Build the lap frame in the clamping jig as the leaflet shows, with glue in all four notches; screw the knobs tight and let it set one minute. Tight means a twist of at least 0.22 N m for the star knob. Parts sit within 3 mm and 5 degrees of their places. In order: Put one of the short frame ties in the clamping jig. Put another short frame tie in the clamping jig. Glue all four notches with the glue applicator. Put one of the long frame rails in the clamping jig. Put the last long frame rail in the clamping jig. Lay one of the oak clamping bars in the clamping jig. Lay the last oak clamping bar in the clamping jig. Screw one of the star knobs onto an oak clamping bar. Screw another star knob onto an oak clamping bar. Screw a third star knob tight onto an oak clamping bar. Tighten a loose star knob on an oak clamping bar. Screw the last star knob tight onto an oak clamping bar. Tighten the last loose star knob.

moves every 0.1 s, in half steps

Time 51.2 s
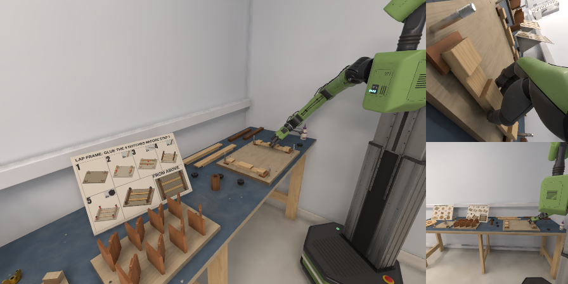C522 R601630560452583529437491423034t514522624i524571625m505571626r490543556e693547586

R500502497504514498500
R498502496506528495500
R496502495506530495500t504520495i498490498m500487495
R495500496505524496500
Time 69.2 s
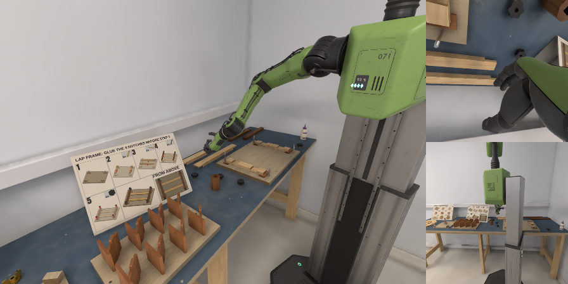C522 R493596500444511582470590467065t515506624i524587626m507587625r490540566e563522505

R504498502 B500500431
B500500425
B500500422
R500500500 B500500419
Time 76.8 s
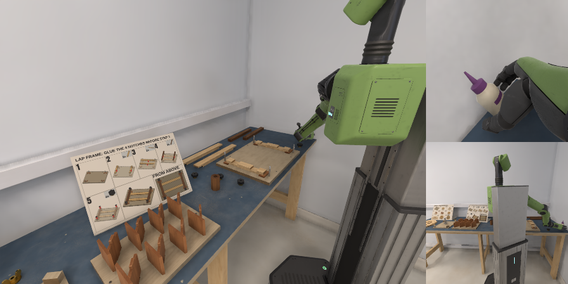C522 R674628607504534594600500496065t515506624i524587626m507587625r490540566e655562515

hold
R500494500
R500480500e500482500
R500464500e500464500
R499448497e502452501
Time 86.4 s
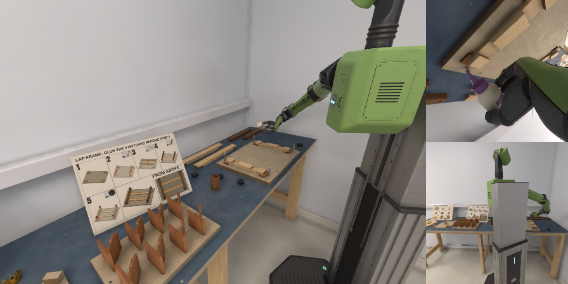C522 R584605578404509527485565425036t516520624i524571625m506571625r490543556e645539525

R471536429463508523500
R481538443472510516500
R489532458480508508500t500517496m500491497
R495518477491506503500
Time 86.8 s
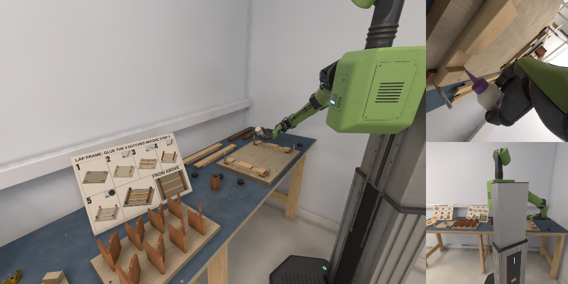C522 R579612566405503531473544415036t516520624i524571625m506571625r490543556e647550520

hold
R501500498500500500500
hold
R502502501
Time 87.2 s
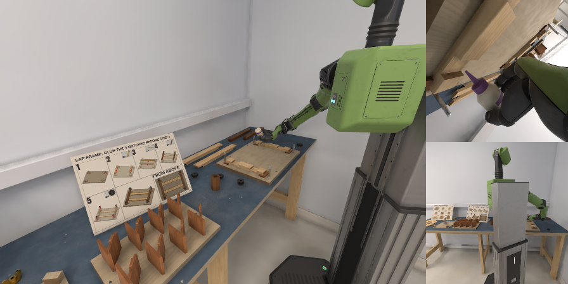C522 R579613565406503533471543414036t515520624i524570625m506571625r490543556e647550519

R510510501500502500500
R516518501503506499500
R513518500503506499500
R503514499503506499500
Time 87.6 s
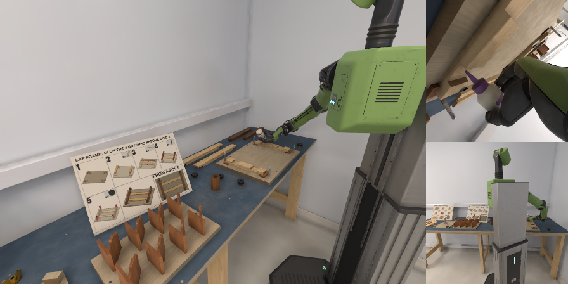C522 R581616566406503535469544415036t515520624i524570625m506571625r490543556e648552518

R490508505504508499500
R479504512504508499500
R473500517504508499500
R476500515502508501500
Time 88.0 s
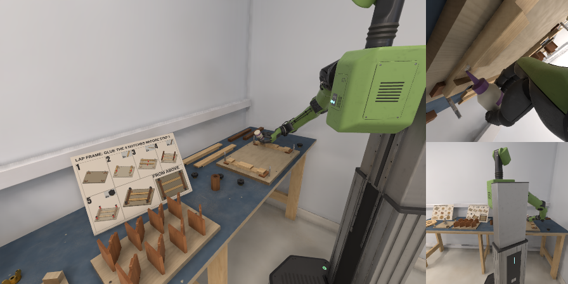C522 R578618568409502540465546419036t515520624i524570625m506571625r490543556e647554518

R491498497500502500500
R508500477496492501500
R516498465496488501500
R513498468496488501500
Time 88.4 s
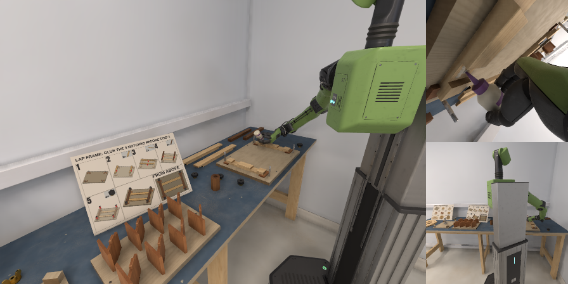C522 R578618565407502538467545417036t515520624i524570625m506571625r490543556e648553517

R498498487498496499500
R483500507502502501500
R473500517504506501500
R475500517502508501500
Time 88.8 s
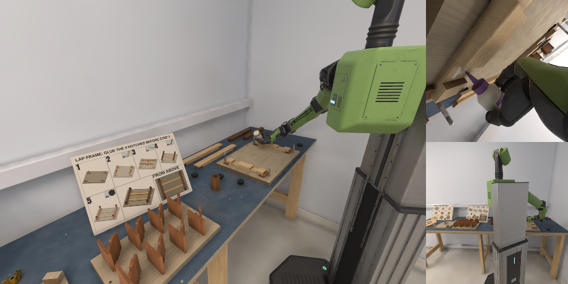C522 R576618564407502537468545417036t515520624i524570625m506571625r490543556e647553518

R486492510500504500500
R497486503500498500500
R501488498500496500500
R501494498
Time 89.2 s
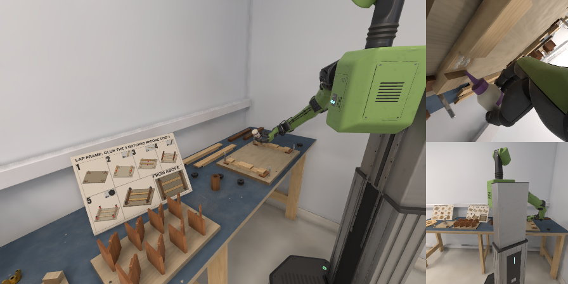C522 R574616566407502538467545417036t515520624i524570625m506571625r490543556e647552518

hold
hold
hold
R500490500e500490500
R500478500e500476500
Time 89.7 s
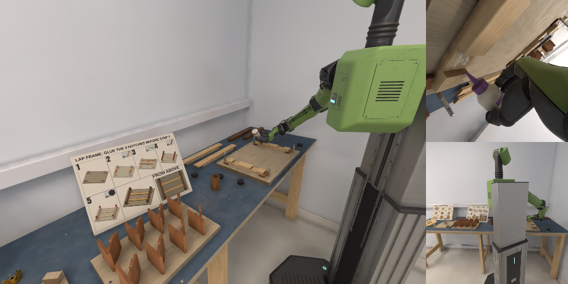C522 R574614566407502538467545417036t515520624i524570625m506571625r490543556e647552519

R501470498e500470500
R501476496e500476500
hold
hold
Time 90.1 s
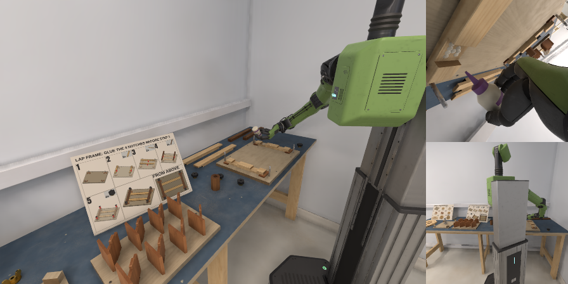C522 R574610566407502538467545417036t515520624i524570625m506571625r490543556e647547518

hold
hold
hold
R510484495496492499500
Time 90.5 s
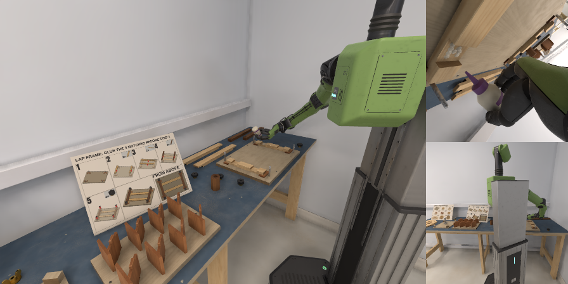C522 R574611566407502537467545417036t515520624i524570625m506571625r490543556e647547518

R525472489491482495500
R547472478484476492500
R567480463476476490500
R583488454471476486500
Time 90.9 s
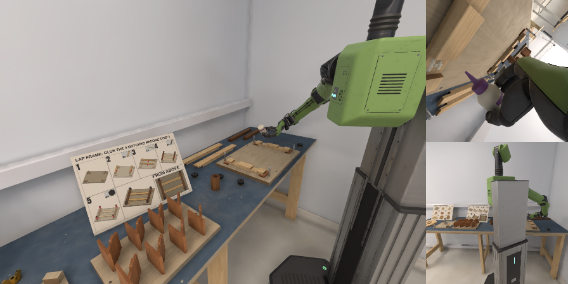C522 R585606560403512521484534407036t515520624i524570625m506571625r490543556e649541521

R587494449467480485500
R578508450470490488500
R563520457478500495500
R536516474488502498500
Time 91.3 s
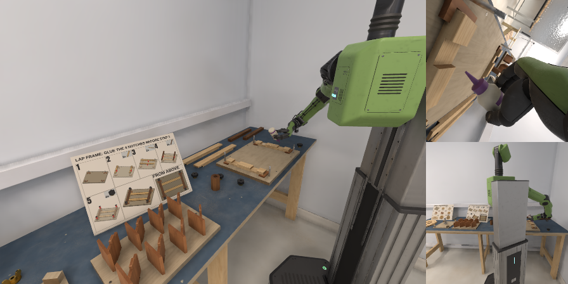C522 R599608551403522513491518402036t515520624i524570625m506571625r490543556e654539519

hold
hold
hold
hold
hold
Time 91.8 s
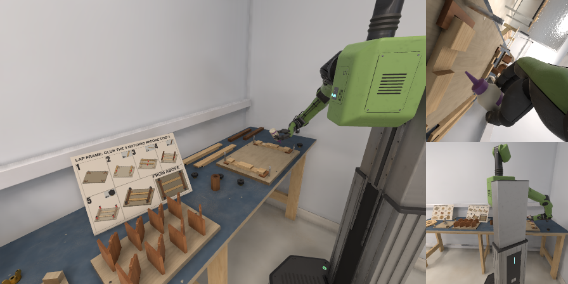C522 R600609550403522512491516402036t515520624i524570625m506571625r490543556e655540519

R500504500
R500514500e500516500
R500524500e500524500
R500522500e500524500
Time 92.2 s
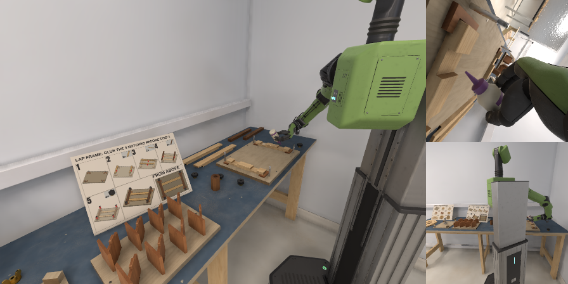C522 R600611549403522512491516402036t515520624i524570625m506571625r490543556e655542519

R500512500
hold
hold
hold
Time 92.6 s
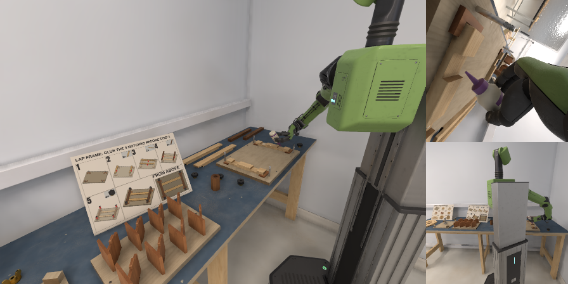C522 R600613550403522513491516402036t515520624i524570625m506571625r490543556e655544519

Rt502518497
R499502502
R494510511504506499500
R491518522509512497500
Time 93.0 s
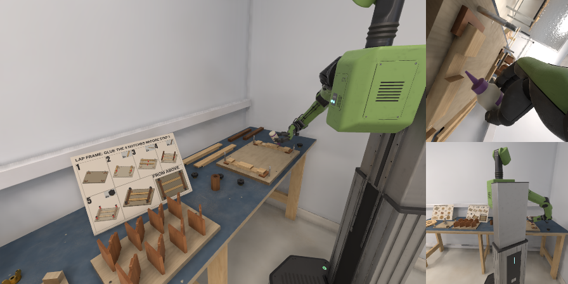C522 R600614551404522514490517402036t516520625i524570625m506571625r490543556e655545519

R492518516509512497500
R499514504505508497500
R509508492500502500500
R518502485
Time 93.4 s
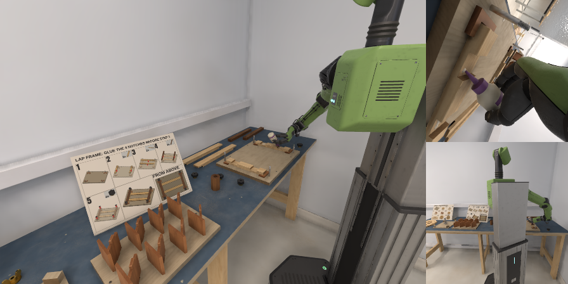C522 R600617552405523520485521403036t516520625i524570625m506571625r490543556e655546518

R523502482497496501500
R521498482497494501500
R499500489
R475498498500500500500
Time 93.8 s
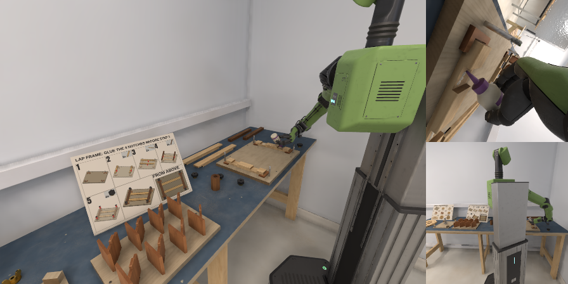C522 R603618549404523517487519403036t516520625i524570625m506571625r490543556e657546517

R463498503500502500500
R468498502
R489500494500500500500
R511498485497496501500t500518496i500492499
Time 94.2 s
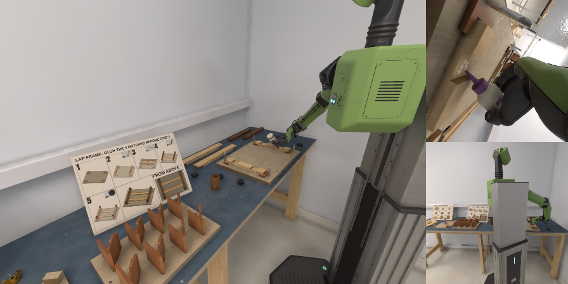C522 R597618549404523518487519403036t516520625i524570625m506571625r490543556e656546518

R523498480
R523498482497496501500
R514492490496494501500
R505486497496492501500
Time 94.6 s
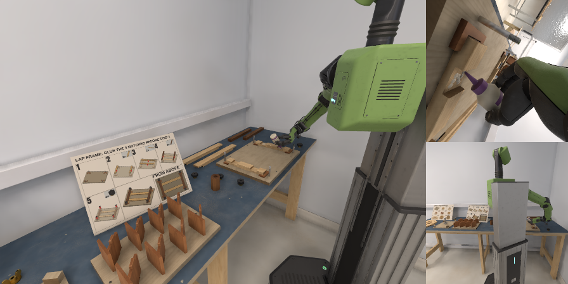C522 R601617546403522514490517402036t515520625i525570626m506571625r490543556e657545517

hold
R500494500
hold
hold
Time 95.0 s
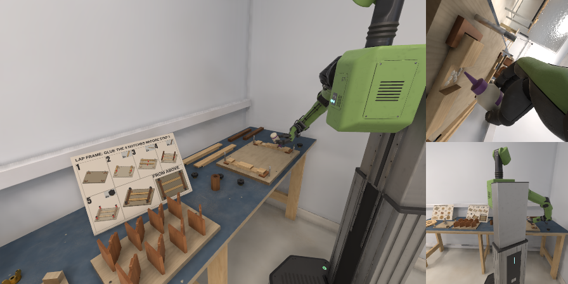C522 R601616546403522511492516402036t515520625i525570626m506571625r490543556e657544518

hold
R500490500e501490498
R500472500e501474498
R501456498e500460500
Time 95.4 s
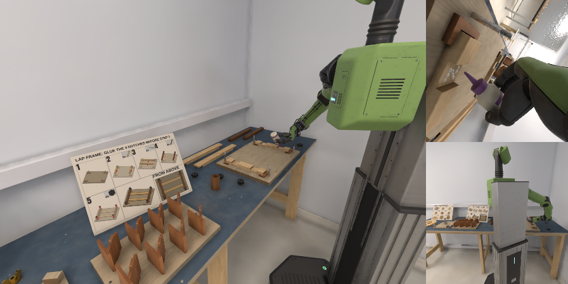C522 R601613546403522511492516402036t515520625i525570626m506571625r490543556e657542518

R499450496e500454500
R499454497e500456500
R501466498e501466498
R501482498
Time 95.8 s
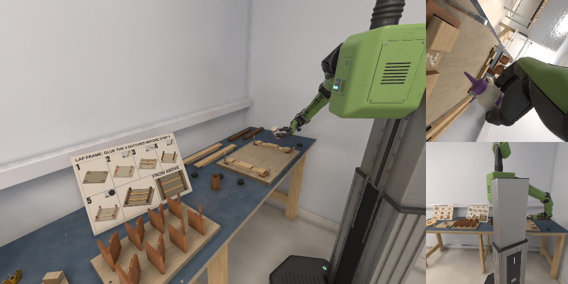C522 R601604546403522512492516402036t515520625i525570626m506571625r490543556e657532518

R500496500
hold
hold
hold
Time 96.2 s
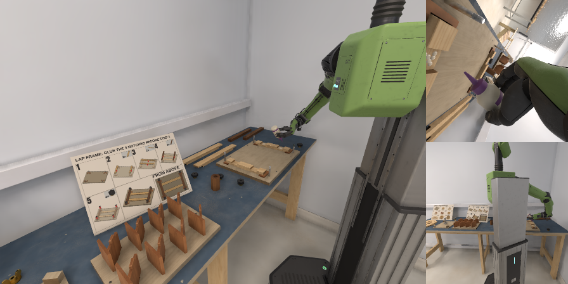C522 R601604546403522511492516402036t515520625i525570626m506571625r490543556e657532518

R480502485501500504500
R456504468501498509500
R430506450503496511500
R413506438506496515500
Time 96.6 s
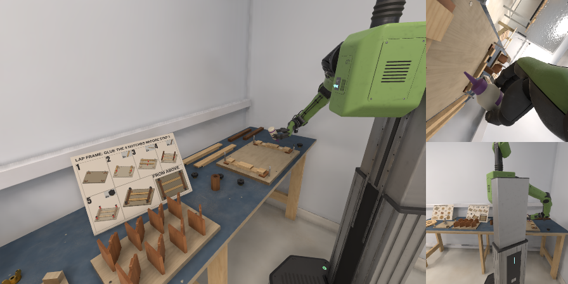C522 R593604540402517510493516402036t515520625i525570626m506571625r490543556e657533518

R404504426506500515500
R402502421506502515500
R402500415506506513500
R402500413507512511500
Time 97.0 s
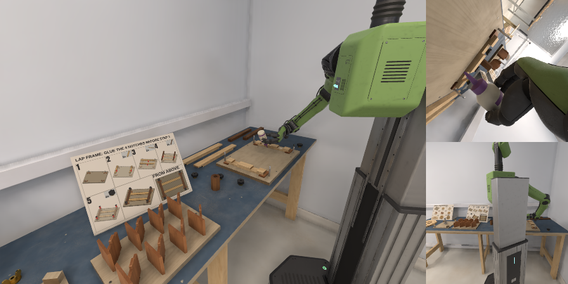C522 R572605524401506512489520403036t515520625i525570626m506571625r490543556e657537515

R407498410508520509500
R414496410506524506500
R425496410502530501500t502518496i498491498
R437498412496534499500
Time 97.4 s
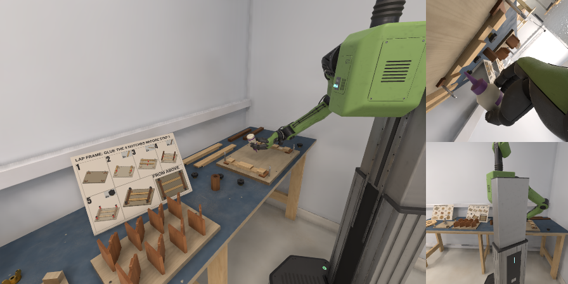C522 R553604507404500529471523407036t515520625i524570626m506571625r490543556e660548505

R450506408489540496500
R461516407482544492500
R473524424481540487500
R482528446482530484500
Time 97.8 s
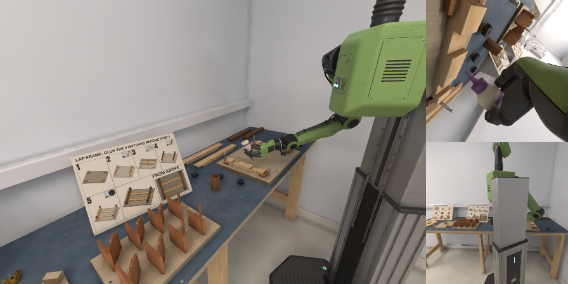C522 R545608490418509556445516418036t516520625i524570626m506571625r490543556e663565479

R492530472485520482500
R499526491490512484500
R502516501495506490500
hold
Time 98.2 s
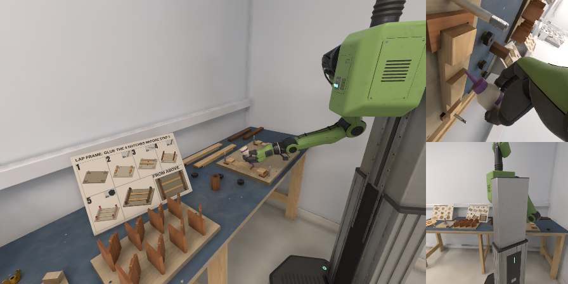C522 R543614486426522564438516423036t516520625i524570626m506571625r490543556e661570470

Rt500517496
hold
hold
hold
hold
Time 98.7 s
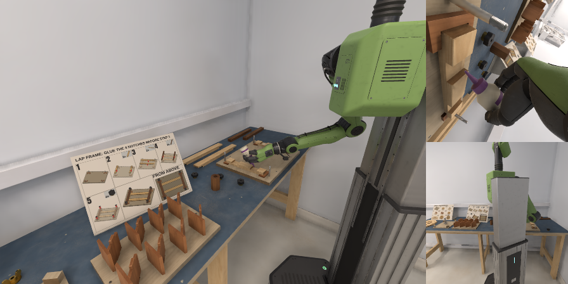C522 R544613486426522564438516423036t516520624i524570626m506571625r490543556e661570470

R499500502
hold
hold
hold
R496506513t499518496
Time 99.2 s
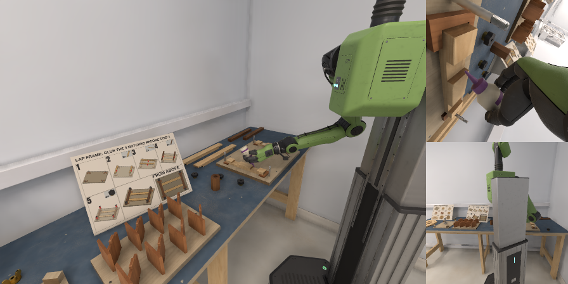C522 R544614486426522564438516423036t516520624i524570626m506571625r490543556e661569470

R494514525
R496518520
R500514506
R507508492
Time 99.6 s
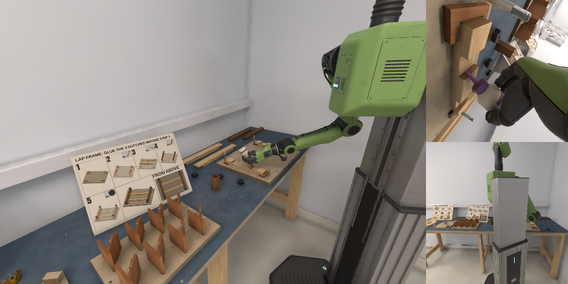C522 R543617490426522564438516423036t515520624i524570626m506571625r490543556e659570473

R516504482
R523502480
R521500482
R501498490
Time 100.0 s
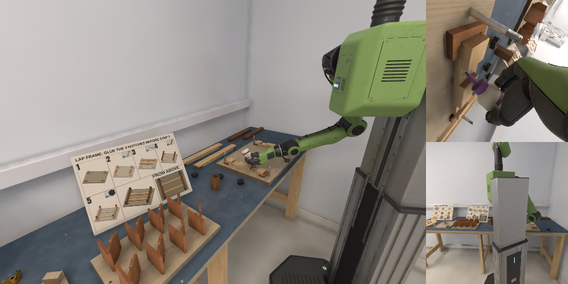C522 R547617486426522564438516423036t515520624i524570626m506571625r490543556e662569470

R477498499501502503500
R463498505501504503500
R466500501500504500500
R489500494
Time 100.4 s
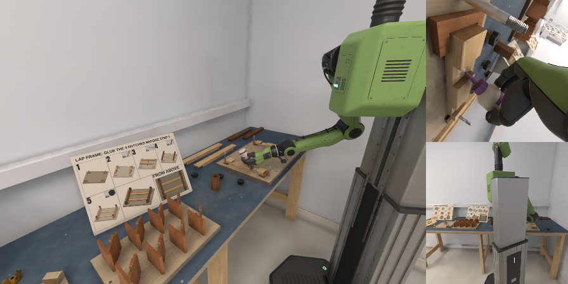C522 R541617487428521566436516425036t515520624i524570626m506571625r490543556e658572467

R513498485
R523498482
R523498482
R512492489500498500500
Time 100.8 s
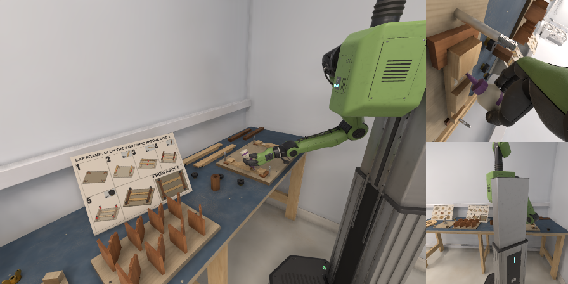C522 R544617483428522566436516425036t515520624i524570626m506571625r490543556e660571464

R504486495
hold
R500496500
hold
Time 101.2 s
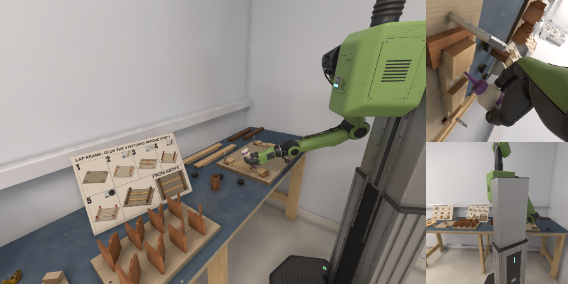C522 R545615483427522565437516424036t515520624i524570626m506571625r490543556e662571465

hold
R496478501505496504500t502517496
R487458506510492508500
R469446517515490511500
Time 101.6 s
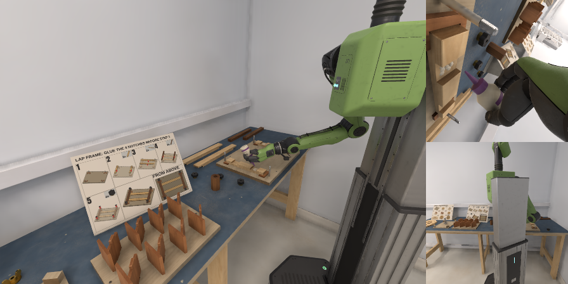C522 R544611483425517564439517423036t515520624i524570626m506571625r490543556e662570467

R448444529522490511500
R428450546528492509500
R420460558533496509500
R424466559532498506500
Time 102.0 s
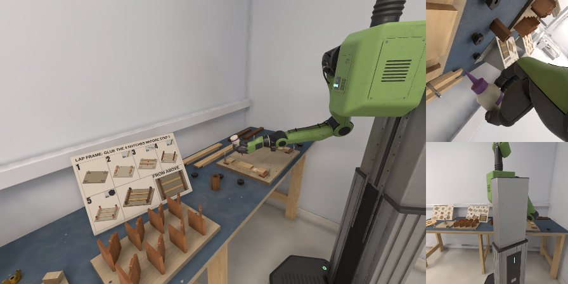C522 R528599494421497561441530425036t516520624i524570626m506571625r490543556e652571477

R439470549526500504500
R466482527514502502500
R489494509
hold
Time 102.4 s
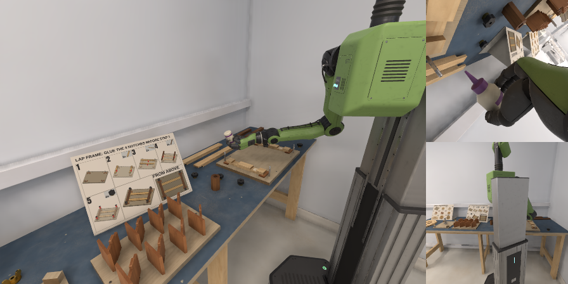C522 R522595500421491561440536428036t516520624i524570626m506571625r490543556e645572482

R501500498
hold
hold
R501504498t500517497e500506500
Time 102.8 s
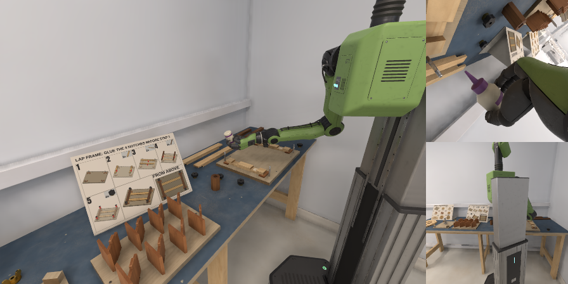C522 R522596500421491561440535428036t516520624i524570626m506571625r490543556e645572482

R501516498e500518500
R500534500e500534500
R500546500e499544497
R498550499e497546495
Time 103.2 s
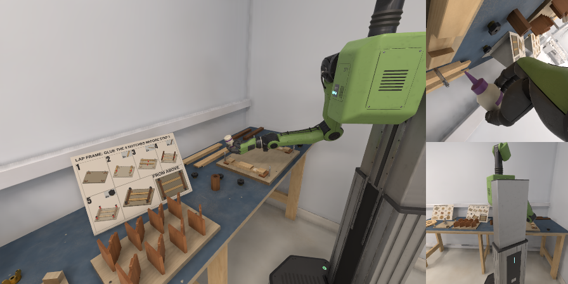C522 R522603500421491561440535428036t515520624i524570626m506571625r490543556e645578481

R498548499e499546496
R500544500e500544500
R500532500e502540507
R500516500e503526509
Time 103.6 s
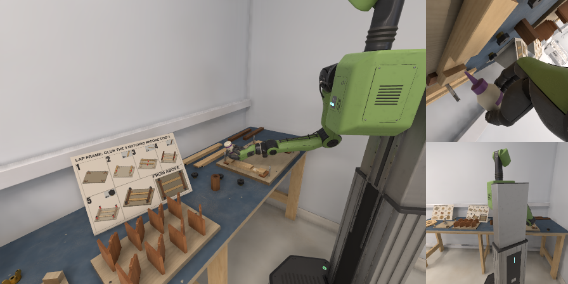C522 R522612500421491561440535428036t515520624i524570626m506571625r490543556e644588481

hold
hold
hold
hold
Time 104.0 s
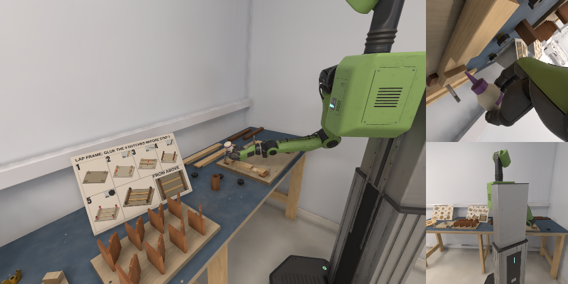C522 R522612500421491561440535428036t515520624i524570626m506571625r490543556e645589482

R498508514
R494516525
R496518520
R498514506
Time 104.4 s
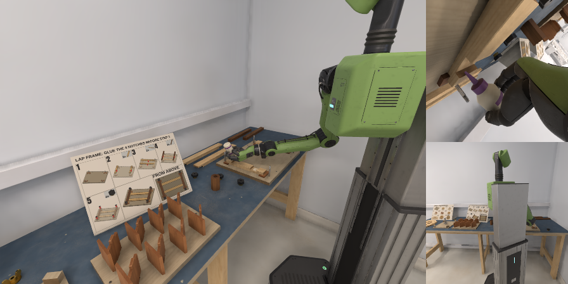C522 R521615503421491561440535428036t515520624i524570626m506571625r490543556e643589483

R507508492
R516504484
R523502480501498498500
R521500482501498498500
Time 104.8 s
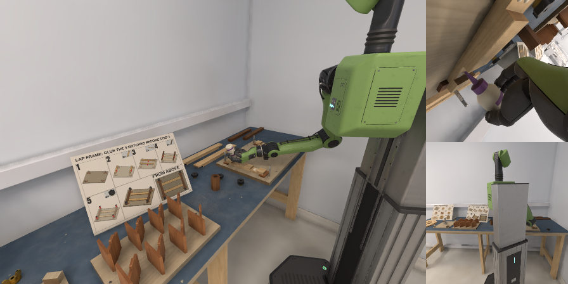C522 R524616500421491560441536428036t515520624i524570626m506571625r490543556e646589482

R499498489500500500500
R477498499499504504500
R465500503501506504500
R467500504501506503500
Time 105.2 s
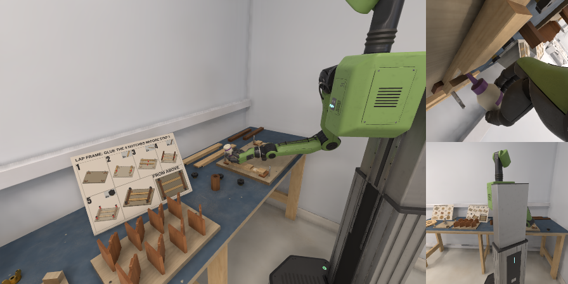C522 R521616500422490562439535429036t515520624i524570626m506571625r490543556e643591479

R487498494500502500500
R511500485
R523500480501498498500
R523498482
